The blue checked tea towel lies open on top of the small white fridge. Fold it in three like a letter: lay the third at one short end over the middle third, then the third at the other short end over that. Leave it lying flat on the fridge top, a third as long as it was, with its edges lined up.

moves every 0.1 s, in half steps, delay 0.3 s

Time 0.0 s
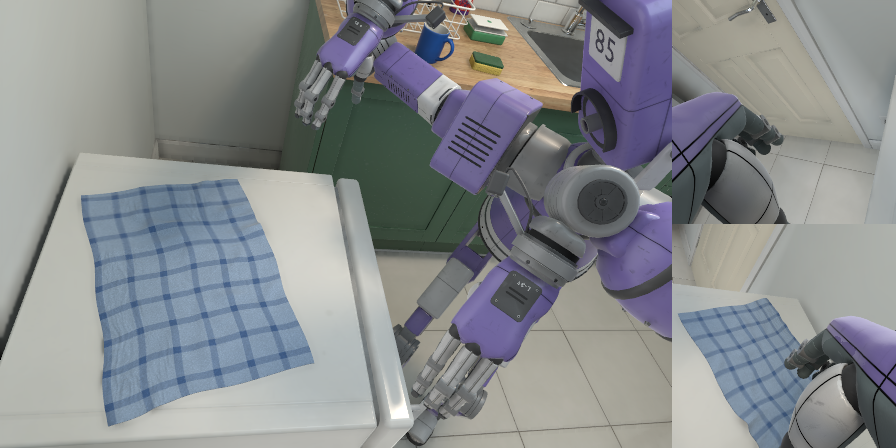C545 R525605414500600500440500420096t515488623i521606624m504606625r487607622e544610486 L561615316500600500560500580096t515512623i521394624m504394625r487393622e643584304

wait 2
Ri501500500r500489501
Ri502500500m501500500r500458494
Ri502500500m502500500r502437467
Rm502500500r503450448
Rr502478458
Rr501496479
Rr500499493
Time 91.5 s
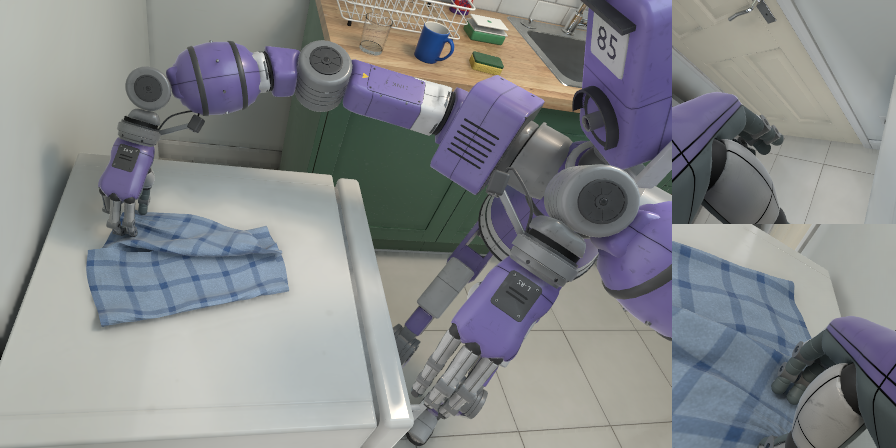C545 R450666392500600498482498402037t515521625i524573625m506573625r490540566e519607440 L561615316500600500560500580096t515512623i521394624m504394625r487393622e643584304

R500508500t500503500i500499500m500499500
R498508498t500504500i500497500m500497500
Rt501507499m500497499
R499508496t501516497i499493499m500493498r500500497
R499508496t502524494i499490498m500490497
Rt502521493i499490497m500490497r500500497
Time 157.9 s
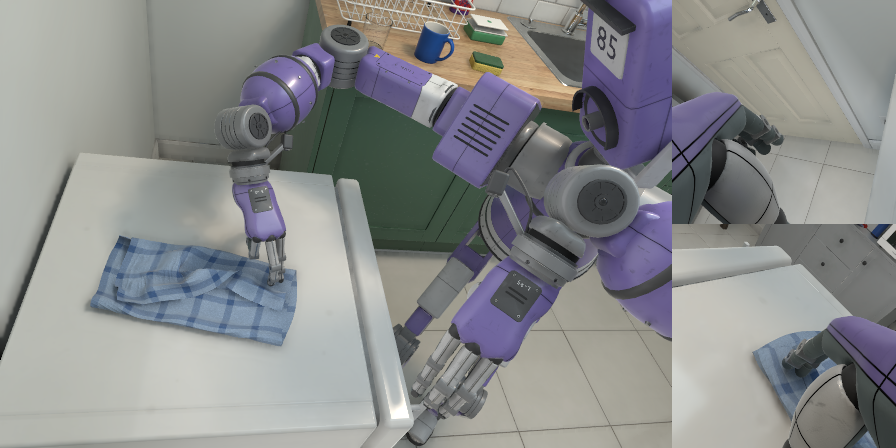C545 R506665383502600496546496411096t516492623i523604625m507606625r490540566e529610467 L561615316500600500560500580096t515512623i521394624m504394625r487393622e643584304

R492480499i500491499m500488500
R485488495500502500500i500491500m500488500
R477490494t500501498i500489500m500488500
R473492493500502500500t500507499i500488500m500488500
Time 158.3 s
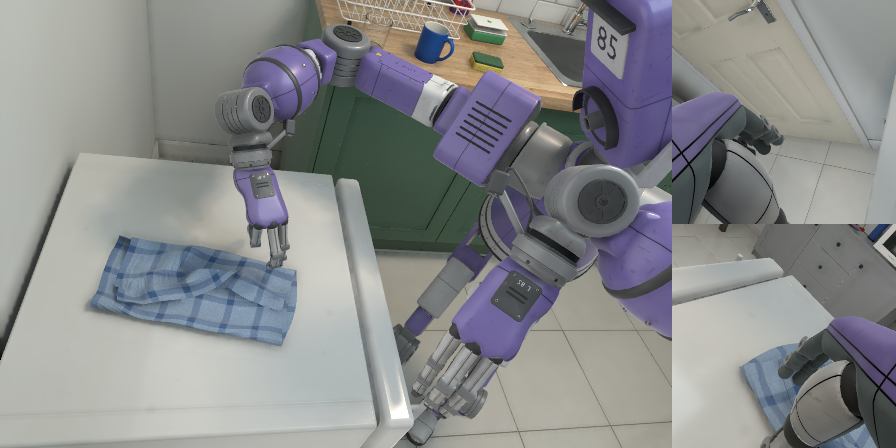C545 R506657383502600496546496411071t515505627i523591626m507593625r490540566e529609468 L561615316500600500560500580096t515512623i521394624m504394625r487393622e643584304

R471494493t500510500i500489500m500488500
R469496492500504500500t500511500i500488500m500488500
R471498493t500511500i500487500m500488500
R471498493500502500500t500511500i500487500m500487500
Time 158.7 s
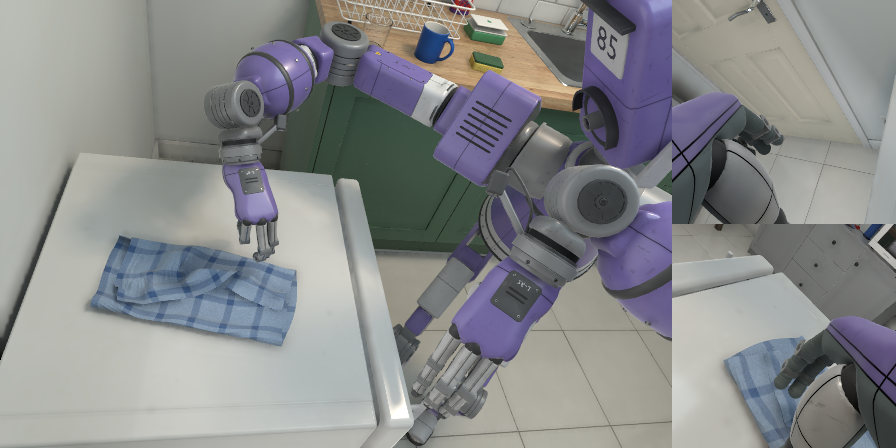C545 R500655382502600496545496411050t515510624i523576626m507576625r490540566e527607464 L561615316500600500560500580096t515512623i521394624m504394625r487393622e643584304

R471500495500502500500t500511500i500493500m500494500
R469502492500502500500t500511500i500494500m500494500
R469506492500504500500t500512500
R471508493t500504499i500496499m500496499
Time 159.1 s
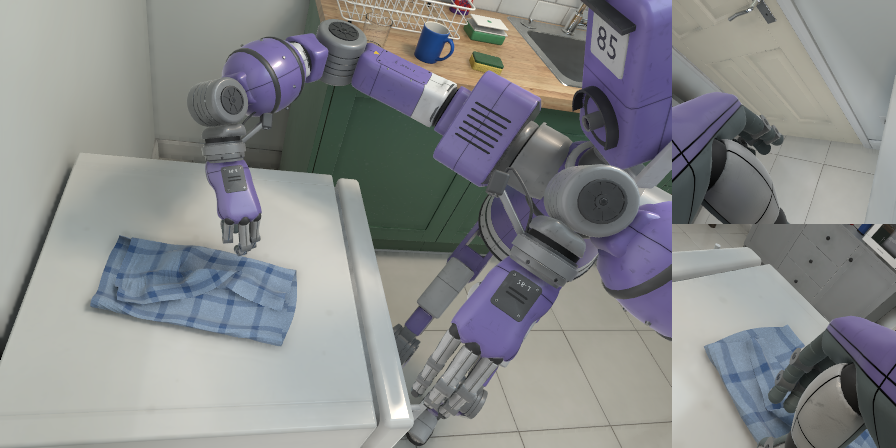C545 R494655380502600496543495410023t515524625i523561626m507561626r490540566e525605460 L561615316500600500560500580096t515512623i521394624m504394625r487393622e643584304

R472510495t500501500i500499500m500499500
R474512495500502500500t500501499i500500499m500499499
R477516494t500510497i500497498m499496498r500500499
R479522494500504502500t500501500i500501500m500501500r500500501
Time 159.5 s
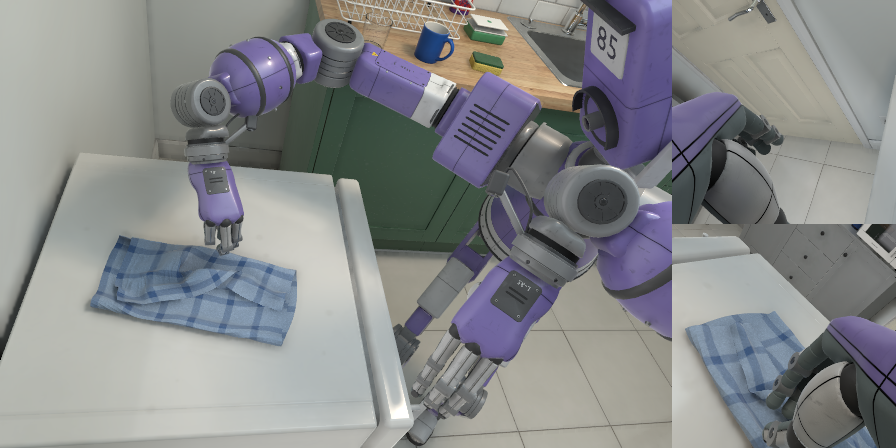C545 R489656379502600496542495409010t515532624i523557625m507558625r490540566e524603456 L561615316500600500560500580096t515512623i521394624m504394625r487393622e643584304

R483526495t500501500i500500501m499500500r500500501
R488524498500502500500t501505498i499497499m500497499r500500498
R492522499t501515495i499492497m500493497
R496516499500502500500t501513495m500493497r500500497
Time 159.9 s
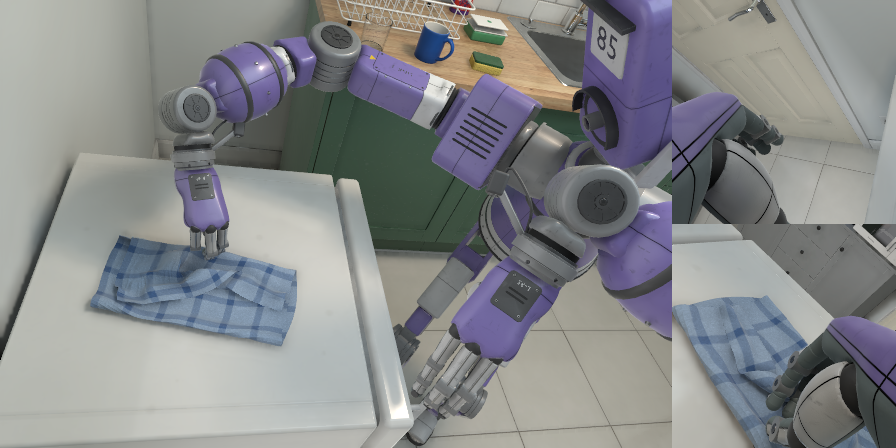C545 R483661378502600496540495408007t515536623i523557625m506557625r490540566e522603451 L561615316500600500560500580096t515512623i521394624m504394625r487393622e643584304

R500512500t500506498m500497499r500500497
R500506500t499492504i501505502m500506503r500500502
hold
hold
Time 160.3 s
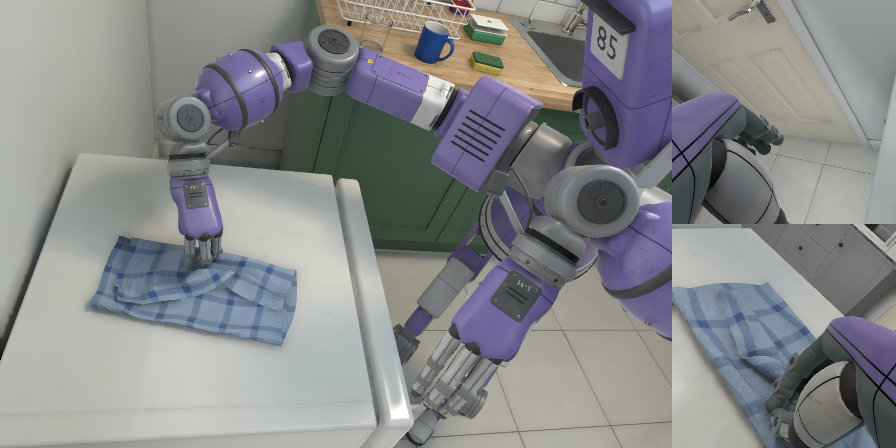C545 R482664378502600496539495408000t516544621i523553624m506552623r490540563e521604449 L561615316500600500560500580096t515512623i521394624m504394625r487393622e643584304

hold
Rt500499500
hold
R502500498
R503502492
R506502489502500502500
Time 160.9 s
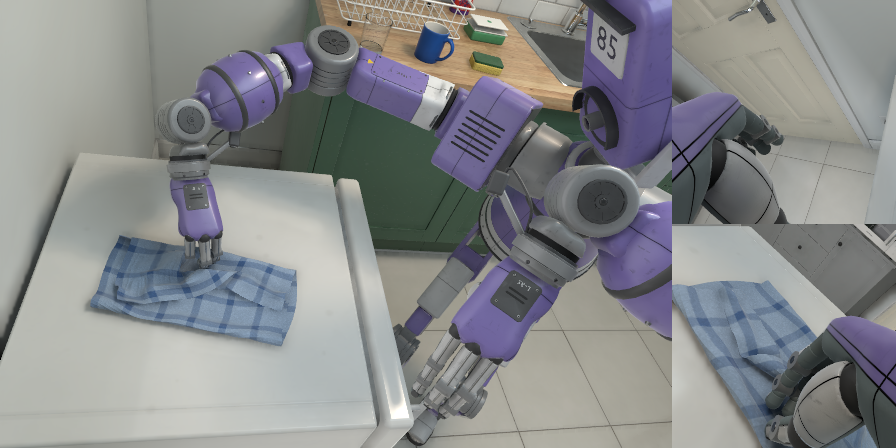C545 R482665377502600496539495408007t515536625i524558626m506558626r490540566e521604449 L561615316500600500560500580096t515512623i521394624m504394625r487393622e643584304

R503504492
R500506498
R500506500
Rt500497500i500503500m500503500
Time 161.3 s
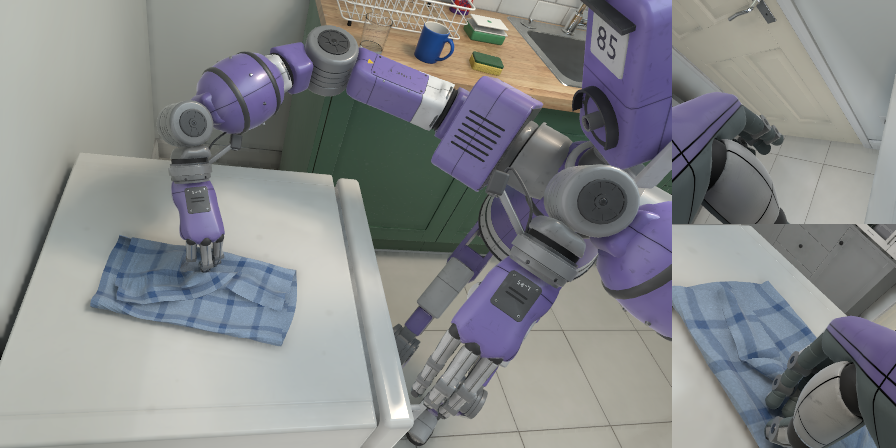C545 R483665376501600496539496408007t515536625i524558626m506558626r490540566e521604449 L561615316500600500560500580096t515512623i521394624m504394625r487393622e643584304

R503504496i500504500m500504500
R503504494t500496500m500504500
R503502494t501494500i499506500m500505500
R501502492t501495500i499506500
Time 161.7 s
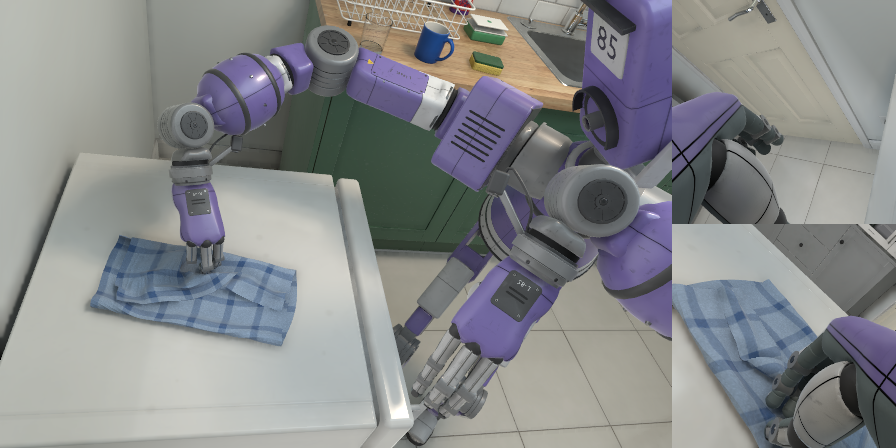C545 R483666376501600496539496408010t515534624i524559625m506559625r490540566e521604449 L561615316500600500560500580096t515512623i521394624m504394625r487393622e643584304

R501502492t501492500i500507500m500505500
R503502492i500503500
R503502492t500492499i501503500m500505500
R503502494t501493500i500503500m500504500
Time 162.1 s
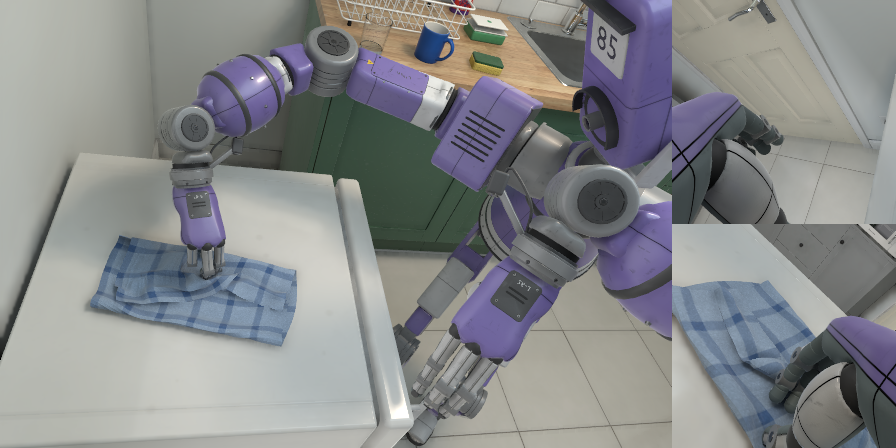C545 R484666374501600497539496408021t515529624i523565625m506564625r490540566e521604448 L561615316500600500560500580096t515512623i521394624m504394625r487393622e643584304

R503502494t501492500i500505500m500505500
R503502494t501492500i500505500m500505500
R503502492t500491500i500505500m500505500
R503502492t500492500i500505500m500505500
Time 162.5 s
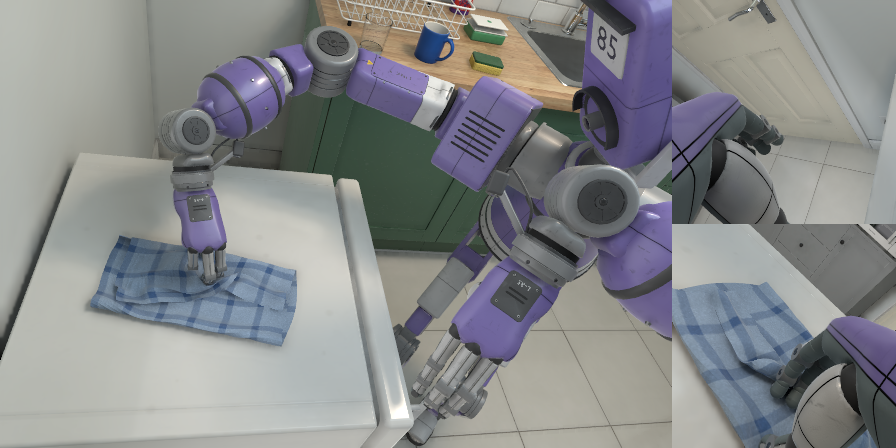C545 R485666373501600497539496408032t515522624i524569625m506569625r490540566e521604447 L561615316500600500560500580096t515512623i521394624m504394625r487393622e643584304

R503502494t500492500i500505500m500505500
R501502494t500493500i500505500m500505500
R501502494t500493500i500504500m500505500
R501502494t500493500i500504500m500505500
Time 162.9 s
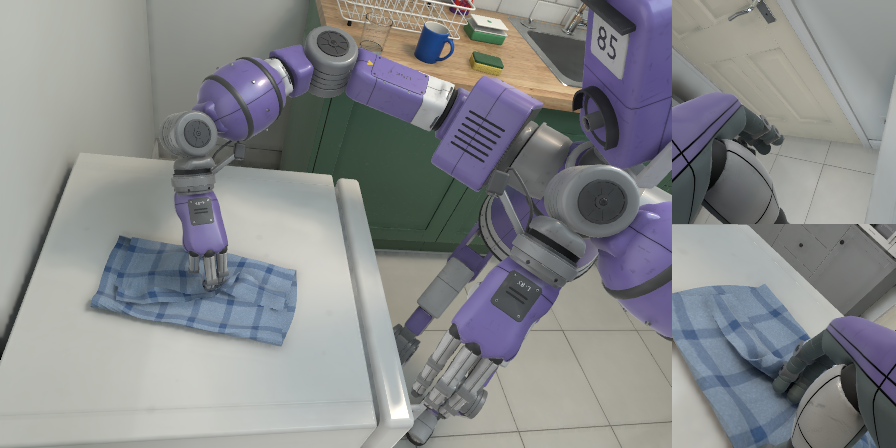C545 R485666371501600497539496408046t515514624i524576625m506575625r490540566e521604446 L561615316500600500560500580096t515512623i521394624m504394625r487393622e643584304

R503502494t500493500i500505500m500507500
R503502492t500493500i500505500m500507500
R503502492t500493500i500505500m500508500
R503502492t500493500i500505500m500508500
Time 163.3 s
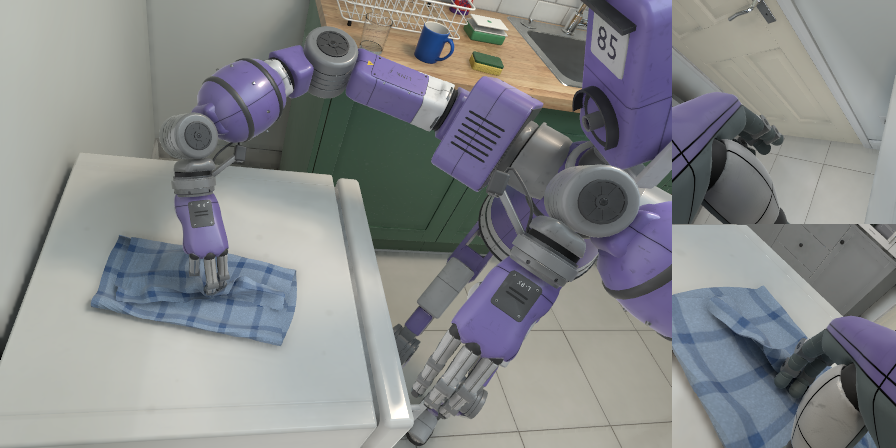C545 R486666370501600497539497408060t515507623i524582625m506582625r490540566e521603446 L561615316500600500560500580096t515512623i521394624m504394625r487393622e643584304

R503502492t500494500i500505500m500509500
R503502492t501494500i500505500m500509500
R503502492t501494500i500506500m500508500
R503502492t500494500i500506500m500507500
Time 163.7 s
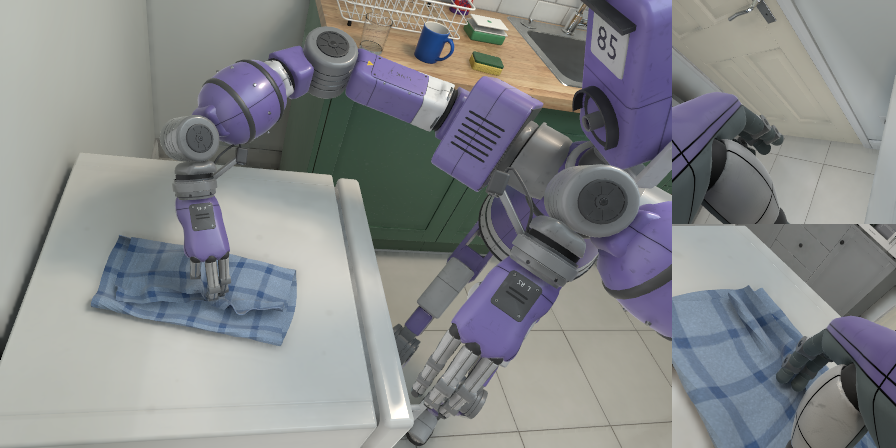C545 R486666369501600497539496408073t515501624i524587625m506590625r490540566e520603445 L561615316500600500560500580096t515512623i521394624m504394625r487393622e643584304

R503502494t500495500m500506500
R501502494t500494499i500505500
R501502494m500500501
R501502492t501494499i500505500m500500501
